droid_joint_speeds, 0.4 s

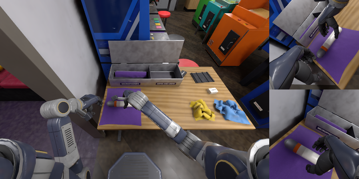R joints 9 25 -58 98 3 -75 54, 455 66 76, -2 28 -96, 100 9 0, 56, tips 15 11 124, 21 82 125, 4 83 125, -12 82 121, -28 85 109. L joints 90 4 -72 127 28 -95 -30, 384 218 124, 3 -1 -100, -92 40 -4, 45, tips 15 -17 125, 21 -77 125, 4 -77 125, -12 -77 121, -27 -79 110. Torso joints 605. Base. Head 0 52. Camera 108 1 659, 61 0 -79, 0 -100 0

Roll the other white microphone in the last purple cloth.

[0.30, -0.24, -0.23, 0.34, -0.10, -0.20, -0.51, 0.56, 0.000, 0.022, -0.002, -0.001, -0.014, -0.001, 0.000, -0.006, 0.000, 0.000, -0.006, 0.000, -0.001, -0.011, 0.000, -0.30, -0.69, 0.37, -0.05, -0.51, 0.10, -0.55, 0.53, 0.000, 0.000, 0.000, 0.000, 0.000, 0.000, 0.000, 0.000, 0.000, 0.000, 0.000, 0.000, 0.000, 0.000, 0.000, 0.000, 0.000, 0.000, 0.000, 0.00, 0.00]
